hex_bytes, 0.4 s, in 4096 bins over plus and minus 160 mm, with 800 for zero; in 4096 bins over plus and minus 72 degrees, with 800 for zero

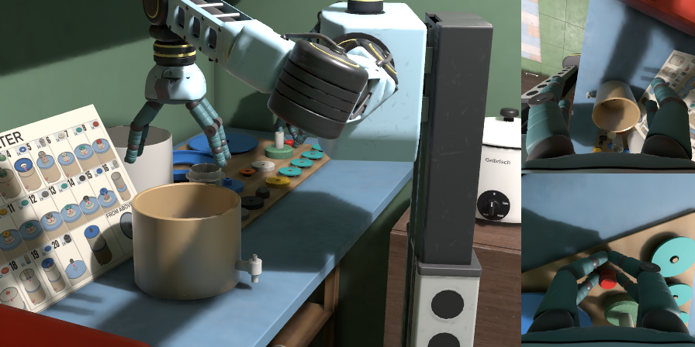R 100 617 2171, 0 100 0, 73 0 -69, 0, tips 18 -7 130, 19 6 130, -19 19 131, -19 -20 131. L -119 343 1136, 0 100 0, -99 0 12, 112, tips 18 66 131, 19 -66 131, -19 -66 131, -19 66 131. Base. Camera 640, 0 31 95, 100 -1 0

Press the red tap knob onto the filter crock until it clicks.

76C84A5EE7FF7F981BFF78008477DB80078E7C88007927D58008717DB800800800800800800000800800800800800800800800800800800800800800800
